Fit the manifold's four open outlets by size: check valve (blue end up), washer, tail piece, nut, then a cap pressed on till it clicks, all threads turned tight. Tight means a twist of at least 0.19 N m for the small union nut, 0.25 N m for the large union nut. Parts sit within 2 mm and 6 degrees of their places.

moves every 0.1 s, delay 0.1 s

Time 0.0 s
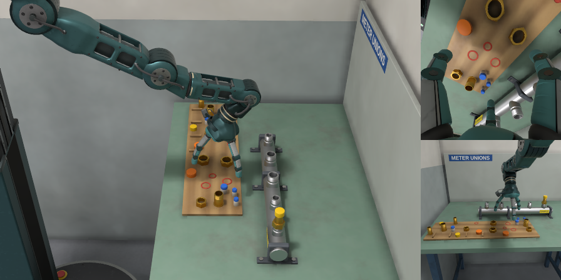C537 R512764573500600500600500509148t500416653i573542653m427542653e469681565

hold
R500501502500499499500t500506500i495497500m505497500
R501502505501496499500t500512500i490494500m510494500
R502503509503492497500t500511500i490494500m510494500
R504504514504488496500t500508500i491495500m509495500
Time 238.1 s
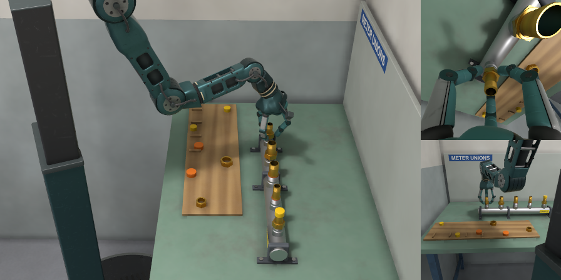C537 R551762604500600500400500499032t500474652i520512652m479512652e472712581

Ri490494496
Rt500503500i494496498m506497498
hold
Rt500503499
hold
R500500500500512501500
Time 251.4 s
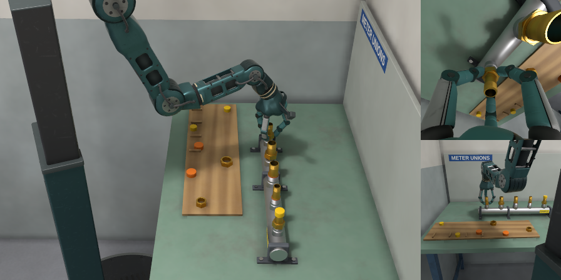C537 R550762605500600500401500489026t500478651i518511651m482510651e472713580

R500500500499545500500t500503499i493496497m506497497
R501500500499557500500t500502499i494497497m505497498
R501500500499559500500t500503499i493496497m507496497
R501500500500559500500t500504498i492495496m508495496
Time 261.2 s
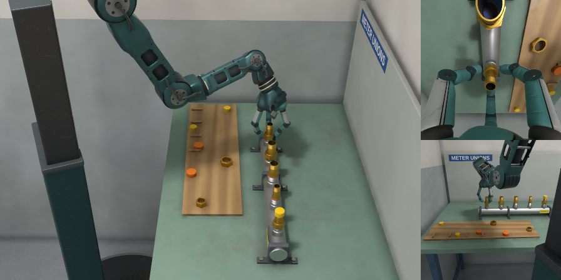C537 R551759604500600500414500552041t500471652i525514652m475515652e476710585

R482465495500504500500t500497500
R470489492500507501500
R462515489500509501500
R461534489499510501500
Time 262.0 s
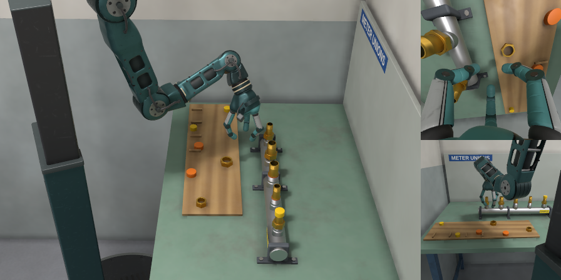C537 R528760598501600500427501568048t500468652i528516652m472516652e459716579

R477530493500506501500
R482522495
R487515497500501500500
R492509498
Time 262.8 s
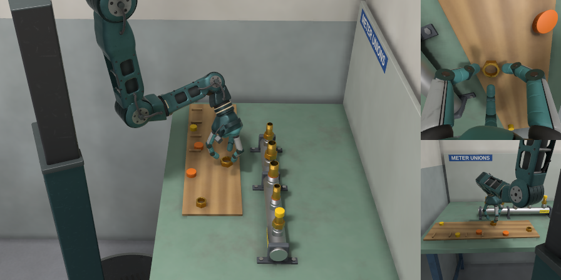C537 R516776595500600500433500574048t500468652i528516652m472516652e448718573

hold
hold
R500504500
R500509501
R500513501
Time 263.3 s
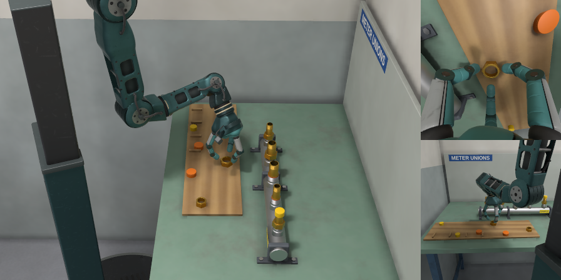C537 R516777595500600500433500574048t500468652i528516652m472516652e448718573

R500513501
R500512500
R500509500
hold
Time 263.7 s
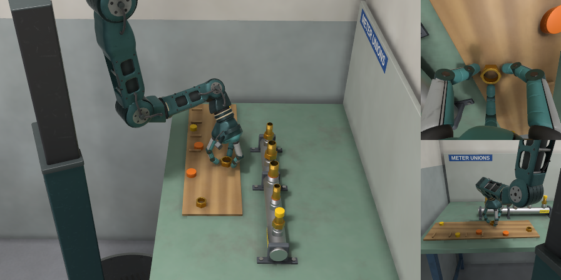C537 R516782595500600500433500574048t500468652i528516652m472516653e448718573

hold
hold
Rt500505500i496498500m504498500
hold
Rt500505500i496498500m504498500
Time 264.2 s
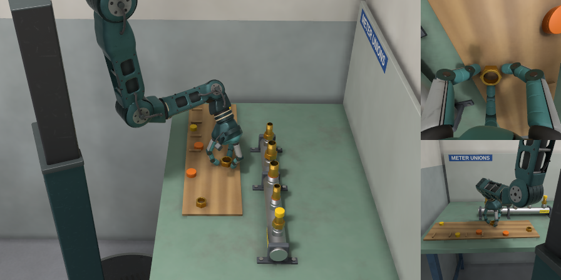C537 R516783595500600500433500574044t500470652i526515652m473515652e448718573

Rt500505500i496498500m504497500
Rt500505500i496498500m504498500
Rt500505500i496498500m504497500
Rt500501500i499500500m501499500
Rt500510496i488493495m513492494
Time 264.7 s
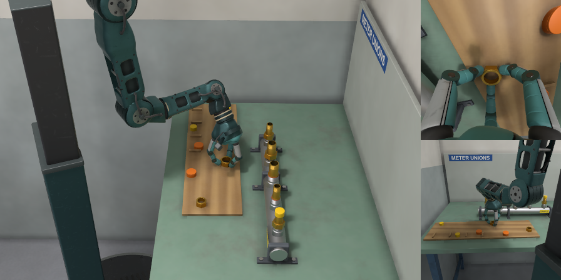C537 R516783595500600500433500574034t500476653i522513653m477513653e448718573

Rt500519491i476486487m525486486
Rt500526486i469482480m532482479
Ri470483480
Rt500524487
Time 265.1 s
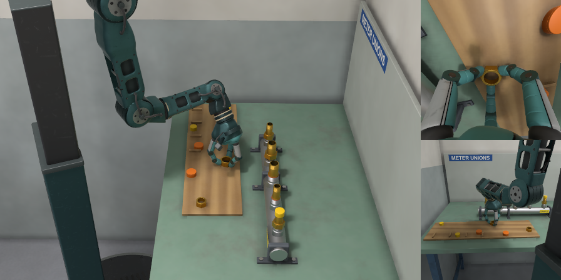C537 R516783595500600500433500574030t500478652i521512652m479512652e448718573

hold
Ri471483481
hold
R500497500
R501491500
R504485495500499500500
R511479487500497501500
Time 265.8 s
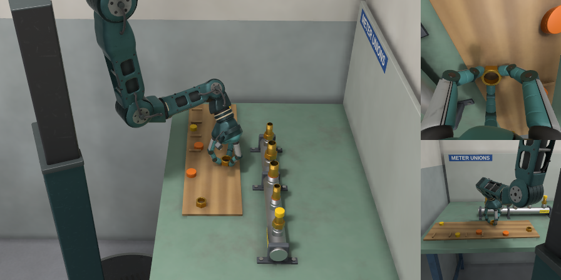C537 R516782595500600500433500574030t500478652i521512652m479512652e448718573

R517472478500494501500
R523466472500491500500
R525464469500489500500
R527463468500488500500
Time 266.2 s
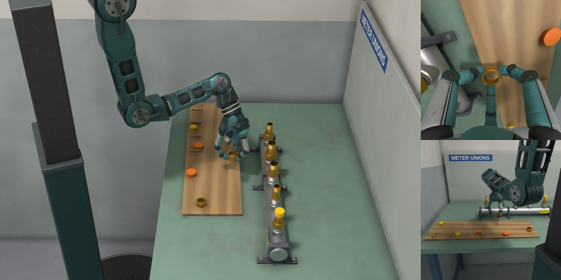C537 R521772589499600500429500570030t500478652i521512652m479512652e450718573

R527463468500487500500
R527464467499487499500
R528466466499487499500
R529468465500488500500
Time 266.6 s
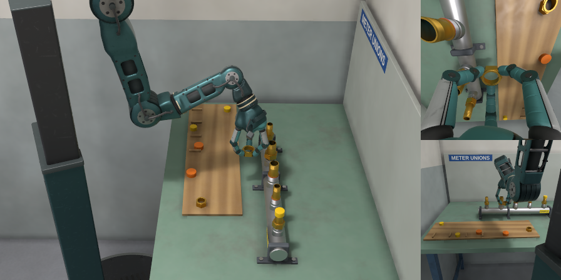C537 R533757575499600501418499557030t500478652i521512652m479512652e457717572

R528474466500489500500
R526483468499491500500
R521494474499494500500
R515503482
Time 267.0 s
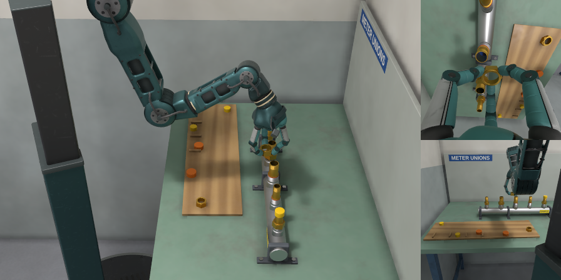C537 R546744560500600500409500541030t500478652i521512652m479512652e470714569

R508508490
R503508496
R500505499
hold
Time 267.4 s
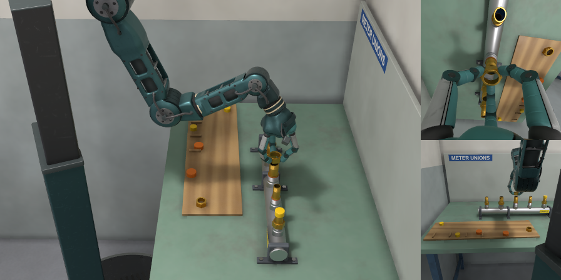C537 R550746554500600500408500539030t500478652i521512652m479512652e473713567

R500500500
hold
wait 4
R500504500
R500508500
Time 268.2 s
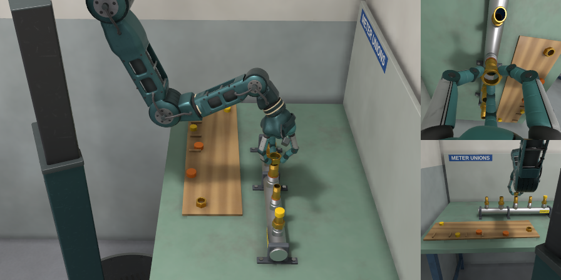C537 R550747554500600500408500539030t500478652i521512652m479512652e472713567

R500511500
R500510500
R499510500
R500508500
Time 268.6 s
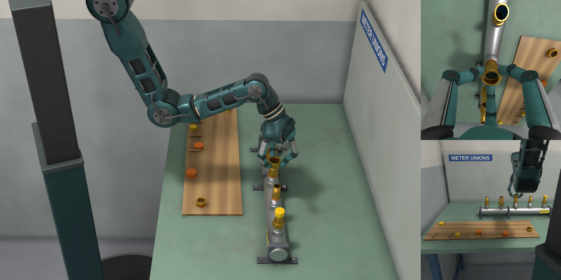C537 R550751554500600500408500539030t500478652i521512652m479512652e471713567

R500507500
R500505500
hold
hold
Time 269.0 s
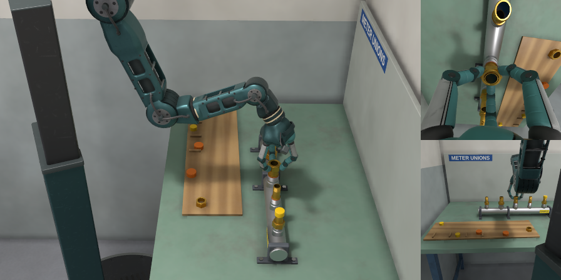C537 R550754554500600500408500539030t500478652i521512652m479512652e470714567

hold
R500504500
R500508500
R499511500
R500512500
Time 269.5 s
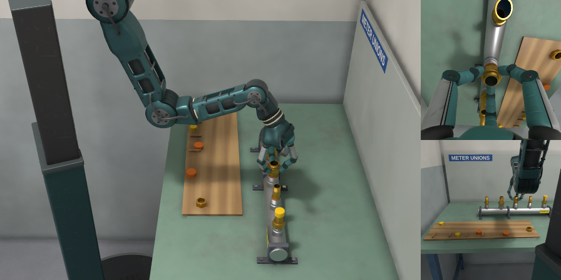C537 R550756554500600500408500539030t500478652i521512652m479512652e470714567

R500511500
R500509500
R500506500
R500505500
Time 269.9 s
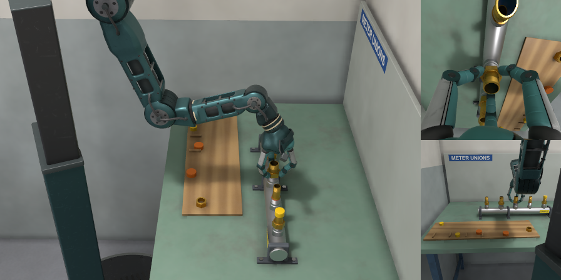C537 R550760554500600500408500539030t500478652i521512652m479512652e469714567

hold
hold
R499501500500496500500t500521489i473485483m528484483
Rt500518492i477487487m523486487
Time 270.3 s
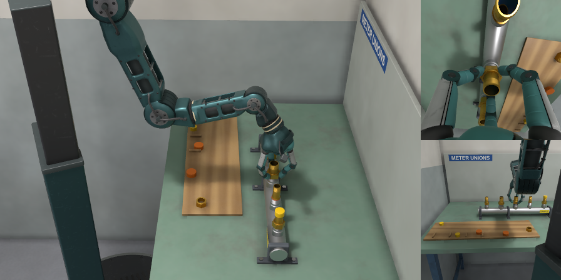C537 R550761554500600500408500539030t500478652i521512652m479512652e469714567

R499501501500513500500t500515493i480489489m520488489
R499501501500532500500t500513494i482491491m518490491
R499501501500542500500t500512495i484492492m516491492
R499501501500545500500t500511496i485492493m515491493
